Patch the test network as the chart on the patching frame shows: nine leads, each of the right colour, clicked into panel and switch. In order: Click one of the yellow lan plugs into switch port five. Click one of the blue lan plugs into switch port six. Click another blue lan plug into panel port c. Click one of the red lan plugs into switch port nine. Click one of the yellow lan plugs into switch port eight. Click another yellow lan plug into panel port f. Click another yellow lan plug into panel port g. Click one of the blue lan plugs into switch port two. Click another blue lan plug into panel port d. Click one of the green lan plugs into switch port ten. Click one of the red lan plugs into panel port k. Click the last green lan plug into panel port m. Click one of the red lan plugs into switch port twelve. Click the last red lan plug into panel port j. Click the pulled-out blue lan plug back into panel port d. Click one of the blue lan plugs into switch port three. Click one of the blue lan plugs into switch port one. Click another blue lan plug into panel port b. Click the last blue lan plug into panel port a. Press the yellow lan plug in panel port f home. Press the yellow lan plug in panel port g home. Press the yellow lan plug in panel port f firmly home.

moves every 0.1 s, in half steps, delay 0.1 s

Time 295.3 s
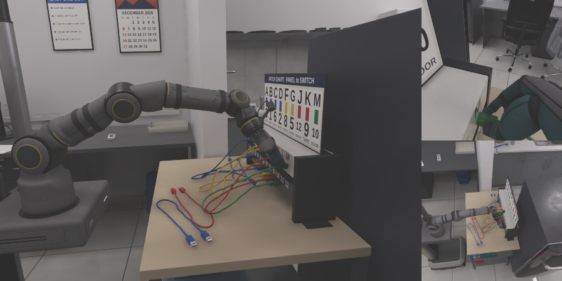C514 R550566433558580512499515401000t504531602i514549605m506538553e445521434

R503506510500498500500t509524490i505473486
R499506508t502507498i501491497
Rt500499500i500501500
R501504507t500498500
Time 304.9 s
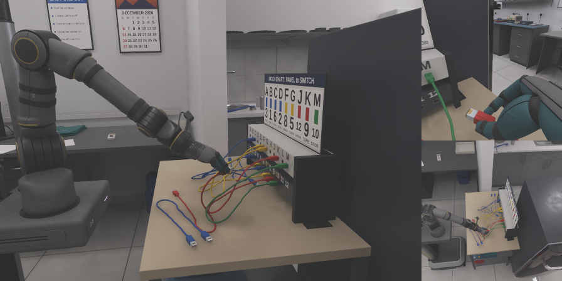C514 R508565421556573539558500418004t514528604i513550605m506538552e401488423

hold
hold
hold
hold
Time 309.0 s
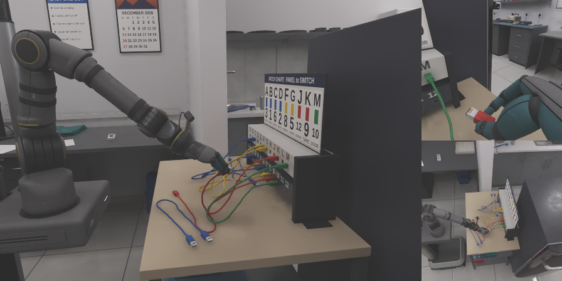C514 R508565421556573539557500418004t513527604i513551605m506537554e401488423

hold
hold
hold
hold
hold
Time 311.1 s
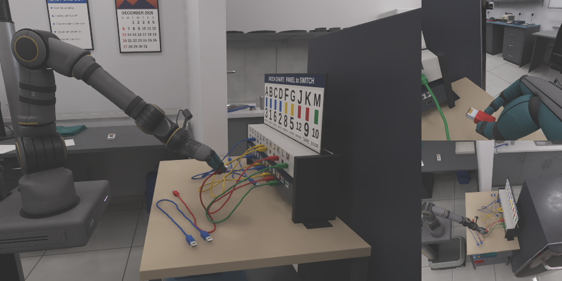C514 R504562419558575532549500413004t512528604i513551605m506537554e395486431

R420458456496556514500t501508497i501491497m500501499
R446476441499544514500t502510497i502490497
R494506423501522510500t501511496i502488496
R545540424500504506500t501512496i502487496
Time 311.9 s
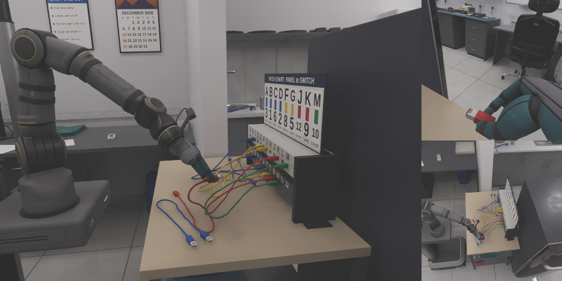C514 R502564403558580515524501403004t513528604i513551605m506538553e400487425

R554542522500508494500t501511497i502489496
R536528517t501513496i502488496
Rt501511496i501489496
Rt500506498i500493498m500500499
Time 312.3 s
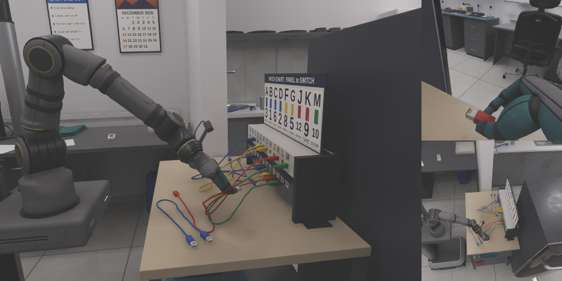C514 R512572406561578513521501402003t513528604i514550605m506538553e412492416

Rt500504498i500495498m499500500
Rt500505499m500500501
hold
hold
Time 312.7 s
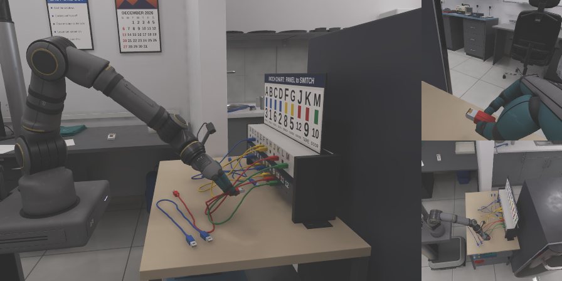C514 R513573406561578513521500402004t513527604i513551605m505538553e413493416

R511504506
R522508513500502500500
R536516524500504500500
R549524532500506500500
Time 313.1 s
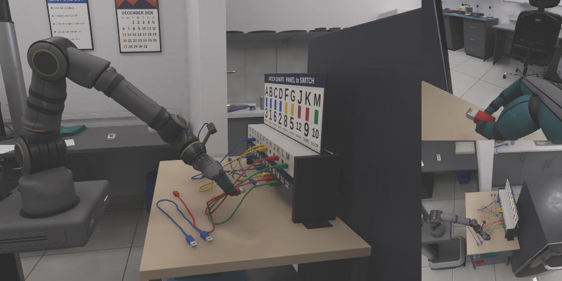C514 R515574408561578513520500402004t513528604i513551605m506538554e416495415

R558528540500506500500
R562530544500506500500
R563530546500506500500t500507498i501493498
R562530547499506498500t500508497i501491497
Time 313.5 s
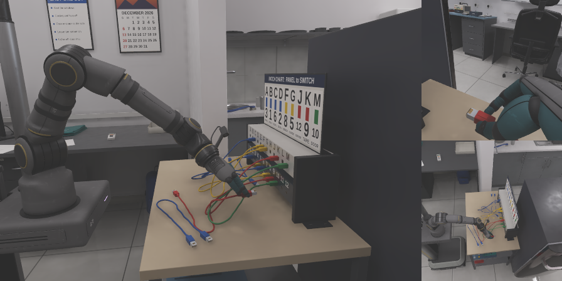C514 R522577413561578511517501402004t513528604i513551605m506538554e424500414

R560530548499506498500t501510497i502490497m500500499
R560530551499506498500t501511496i502488496
R557528554t501512496i502487496
R553524555502504499500t501513495i502487495
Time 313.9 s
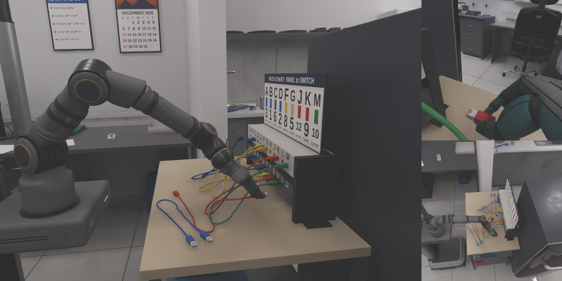C514 R532582420562578509514500401003t513528604i513550605m506538553e434508416

R544518552
R536514545i502486495
R527510535t501511496i502489496
R521506527t501510497i502490497
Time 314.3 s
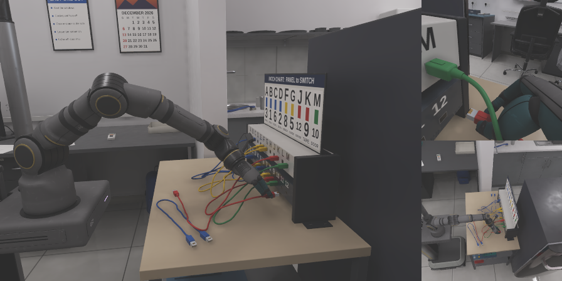C514 R540586428562578508512500401003t513528604i513550605m506538553e442516420

R512502516t500505499i501495499
hold
Rm500500501
R501500502i500493498
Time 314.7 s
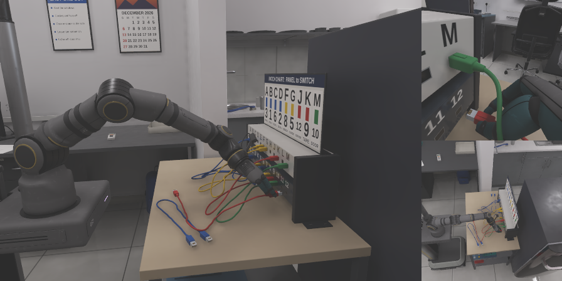C514 R542586432562578508512501401004t513528604i513551605m506538553e444519423

hold
hold
R500500500498500501500
R504498502494502502500
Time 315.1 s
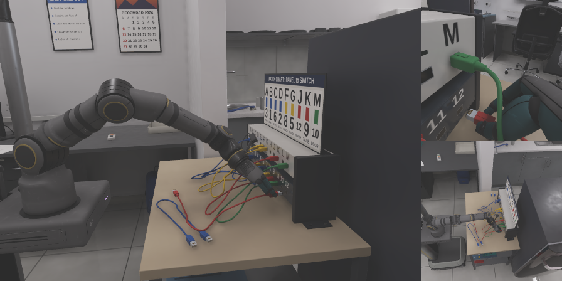C514 R542586432562578508512501401004t513528604i513551605m506538554e444519423

R510498502491502505500
R513498502488504508500
R514500501487504509500
R513498502
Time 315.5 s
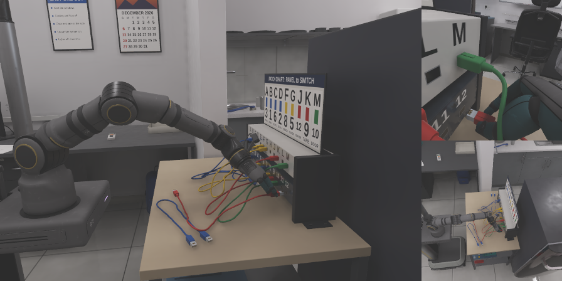C514 R544586432560580503511496401004t513528604i513551605m506538554e445522425

R513500502
R513498502
R511500501
R511500501503502500500
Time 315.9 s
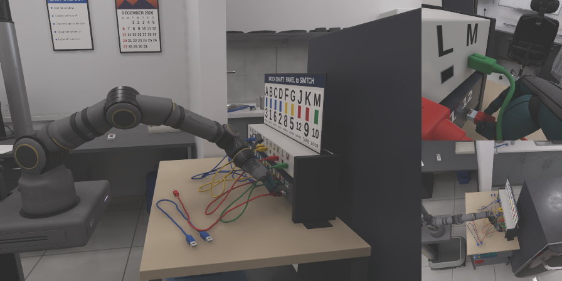C514 R546586432559581501510494401004t513528604i513551605m506538554e447524427

R507500502503506500500
R508500503506508500500
R508500503506510500500t501508498i501492498
R510500502506508500500t502510497i502491497
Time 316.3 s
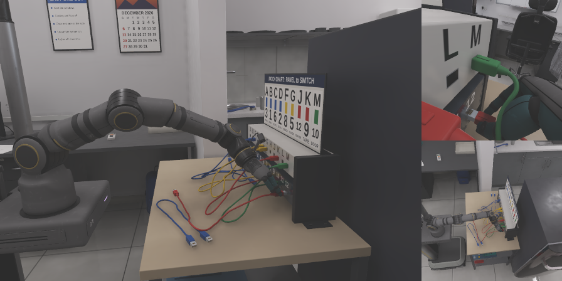C514 R547586433558581501507495400004t512528604i513551605m506538554e447526428

R510500502506508500500t502511497i502489496m500500499
R510500502t502512496i502487495
R511502504504504499500t502513496i502486495
R510502502503502500500t503514496i503485495
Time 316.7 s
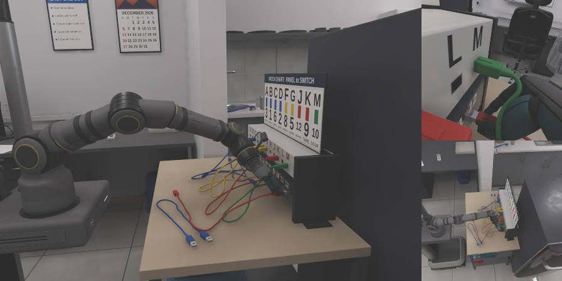C514 R548586433558581501504498400003t511529604i513551605m506538553e448528429

hold
hold
R500500500
hold
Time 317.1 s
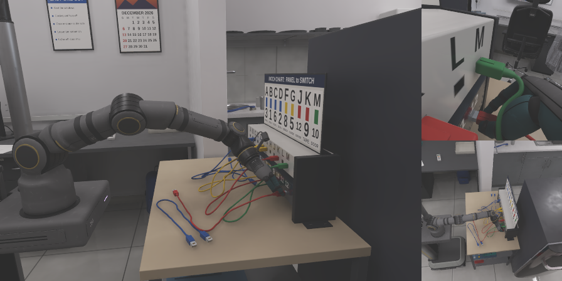C514 R548586433559581501503499400002t511530604i514552606m506538553e449528429

hold
R503500500
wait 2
Rt504521491i503476489m500500501
R503502503502504499500t506532483i506466480
R504502505505508496500t507536478i507462475
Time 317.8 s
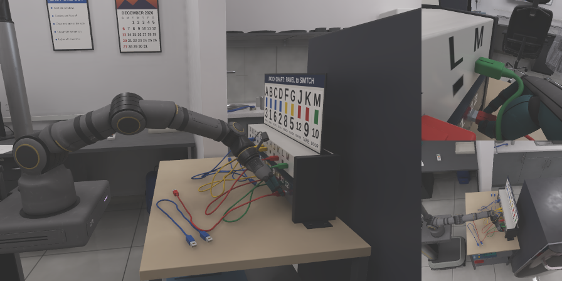C514 R548586433559581501503499400002t511530604i514551606m506538553e448528429

R507502505506510495500
R510502505507510496500m500500499
R510502505506510498500i508462475
R512502505507510499500
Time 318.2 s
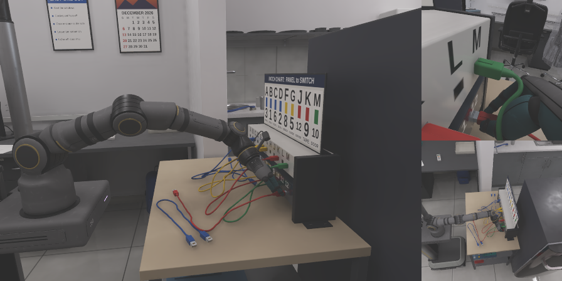C514 R548586433560580500497502400000t509532603i513551606m506538553e449529430

R517502507507510499500
R518502508507508499500
R518504508507508499500
R519504510507508499500
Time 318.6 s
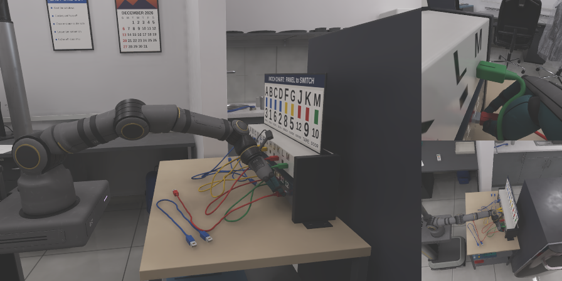C514 R549586433561579499492506401000t506534602i513553606m506538553e450532432

R519504510507508499500
R519506510506506500500
hold
R514506507503500500500t514529482
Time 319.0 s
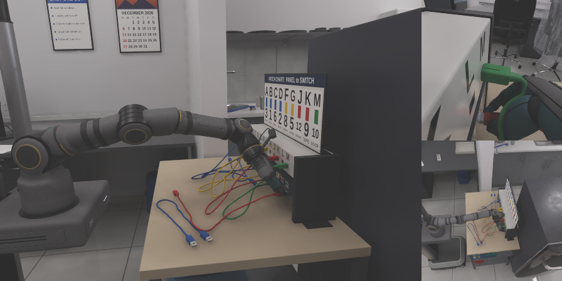C514 R550586434561579499486509401000t503537600i513554606m506538553e451536434

hold
hold
hold
hold
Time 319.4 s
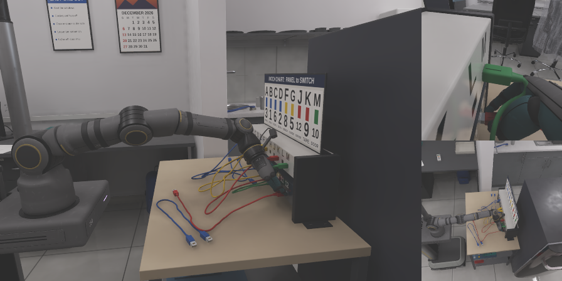C514 R551586434561579499486510402000t502538600i513554606m506538553e451537435

R502506506t515528484i508461476
R494506505t514519492i506467483m499499502
R493506504t510501501i502486495m499499505
R493506504498494501500t509488504i500501499m500499508
R491506502496486501500t508486503i499503499m500500507
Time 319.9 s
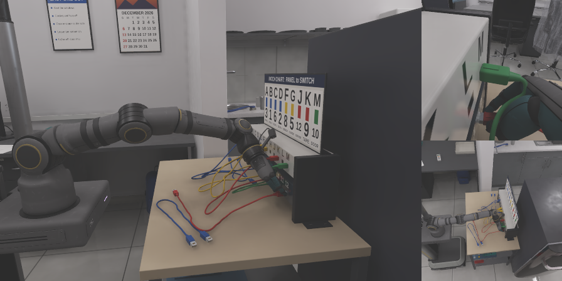C514 R550586434561579499486510401000t504535601i514553606m505537555e451535433

R490506498493476501500t508487502m500500504
R486504493490470501500t506490501i499501500m500500502
R485504492489468499500i499500500
R485504492489470499500t501498500m500500501
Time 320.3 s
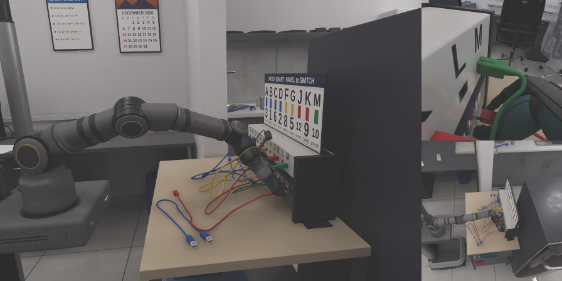C514 R549587434561579503496507400014t514521604i513557605m505536561e449530429

R486504493490474498500t498503500i500499500
R490502495494482500500
Rt498503500
Rt499502500
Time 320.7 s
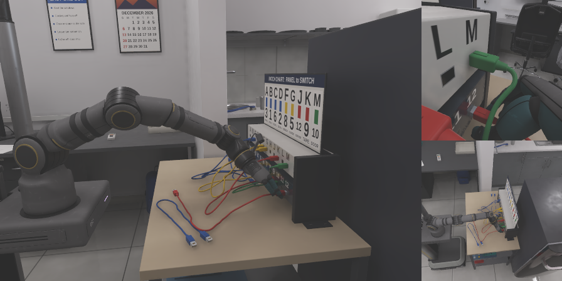C514 R547588433561579508511501401014t514521605i513557605m505536562e446524425

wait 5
R499498498
hold
hold
hold
Rt500503500i500497500
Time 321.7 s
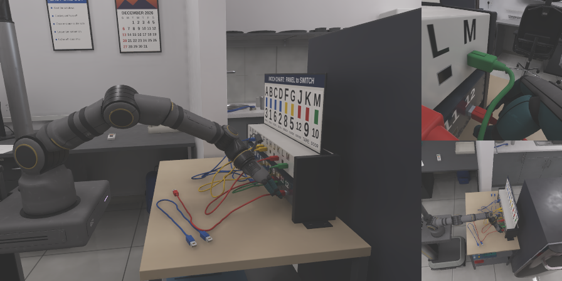C514 R546587433561579508513501401011t513522605i513556605m505536562e446523424

R500498497t499505500i500495500
R502496496t500505500i501495500
R500496494t500505500i501494500
Rt500505500i501494500
R502498499506502500500t501508498i501492498
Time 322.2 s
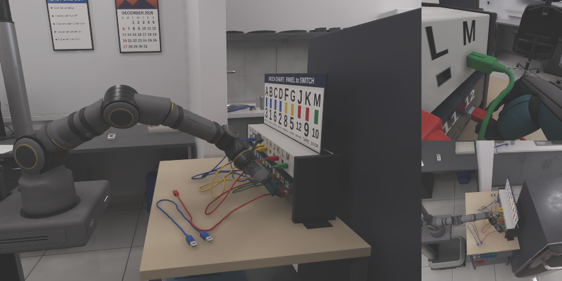C514 R546587433561579508513501401005t513527605i513552606m505536562e446523424

R506498500510504502500t503522490i504478489m500500498
R508498501513506502500t505535480i507467479m500500497
R510498502511506501500t506537477i508465476
R511498504510508499500t507537478m500500497
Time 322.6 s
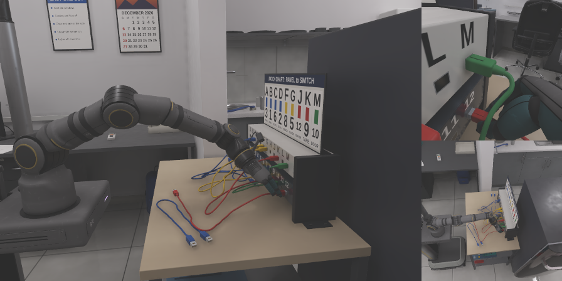C514 R547587432560579511510506401001t512529604i513549605m505537560e446524424

R514500504508508501500
R515500505508508501500m500500497
R517500507508508501500i508464476
R516500510508510501500t509536478i508463476m500500497
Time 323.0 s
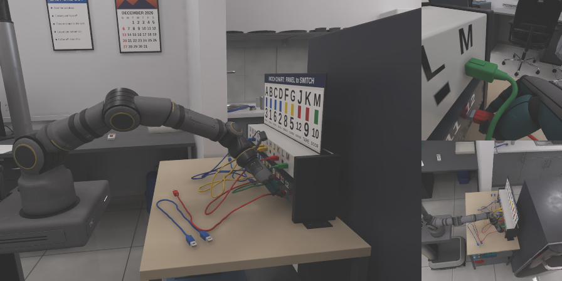C514 R547587432560579511506510401000t509531603i513550605m505537558e447525424

R519500510508510501500
R520502511508510501500
R520502511508508501500i508462475m500501498
hold
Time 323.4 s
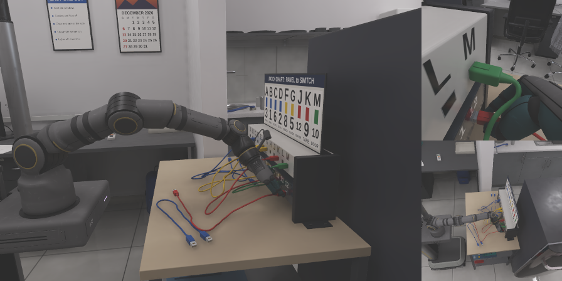C514 R549587433560579511500514401000t504533602i513551606m506537555e448528426

hold
hold
hold
hold
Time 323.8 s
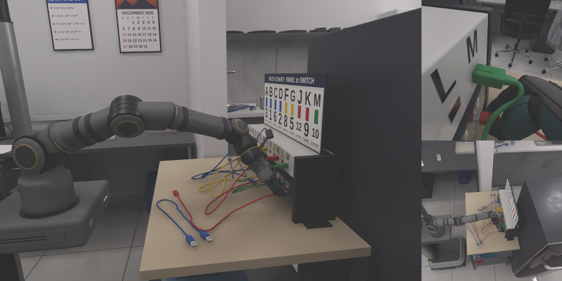C514 R549587433561579511496516401000t502534601i513551606m506538553e449530427

R504502507t514529484i507464478
R495502507t512515495i503478490m500499503
R494502505t509496502i500497498m500499508
R494502505498496501500t508489503i499505500m500500507
R490500503494492500500t509488502i497504499m500500505
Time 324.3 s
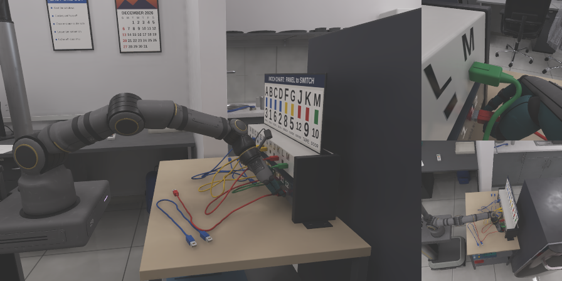C514 R549587433561578511497516401001t507531603i515553606m506536558e448528426

R484500500486486499500t507490501i498504499m500500503
R479498497482482497500t505493501
R478498495480480499500t501497500i499500500
R478496495483482499500t498501500
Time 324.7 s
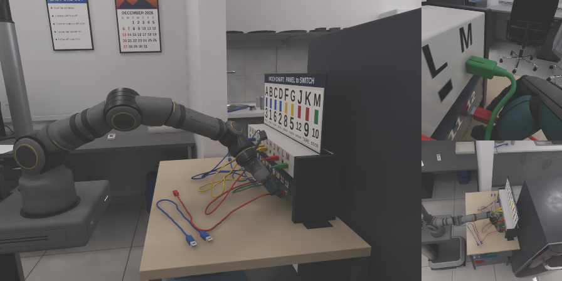C514 R546587434561579510505509401015t515519605i512557605m506537562e447525425

R480496496485484497500t497503500i500499501
R487498498489490499500t498503500
hold
hold
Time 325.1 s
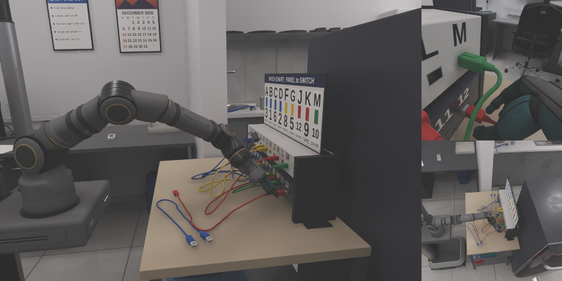C514 R544586433561579509512501401012t513522604i512557606m506537562e444520424

hold
R499498498t500502500i501495500
R497498497t500504500i501493500
Rt500504500i501493500
R498498494t500504500i501493499
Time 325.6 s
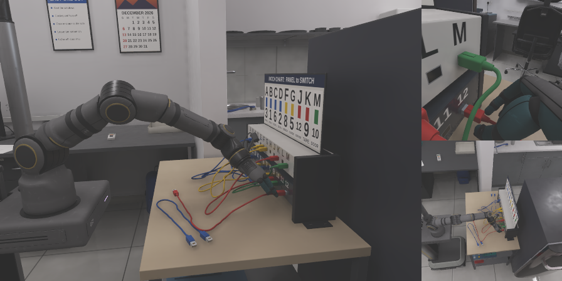C514 R543586433561579508513501401008t513524604i513553606m506537562e444520424

R498498494t500504500i500499499
R496498495t500504500
R497498497t500505500
R499498496t500505500
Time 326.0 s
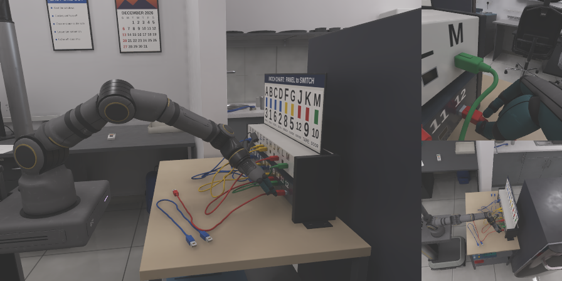C514 R543586432561579508513501401002t513528605i513549605m506537563e444519423

R502498496t500505500
R505498496t500502499
R507498499t501510496i501491497m500500499
R510500499t502517492i503483493m500500497
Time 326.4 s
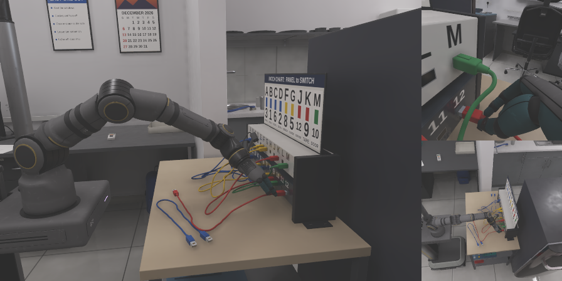C514 R543586432561579508513501401000t512532605i513550605m506537563e444519423

R513500500t503518492i503483493
R514500501i503483493m500500497
R518500503t503511496i502488496m500500497
R520500504t503505499i501493498
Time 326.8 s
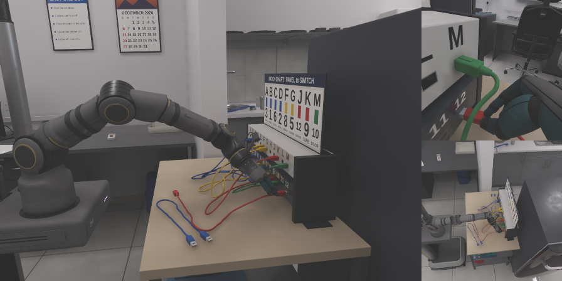C514 R544586432560579508512501401000t510535603i513549605m506537559e445521423

R522500505t503503499i501495498
R525502505
R526504506m500500501
R506504500500500500500
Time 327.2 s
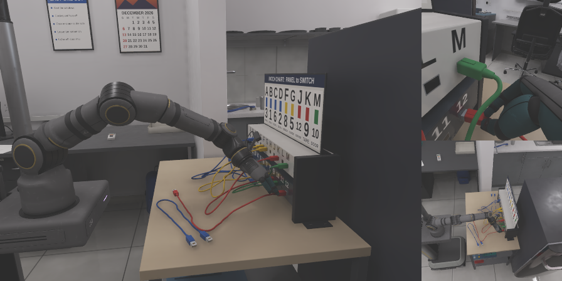C514 R544585432560579508512501401000t509534603i513549604m506537557e445521424

R504504502500498500500t504506499i501494499
Rt504507498i501493498
hold
hold
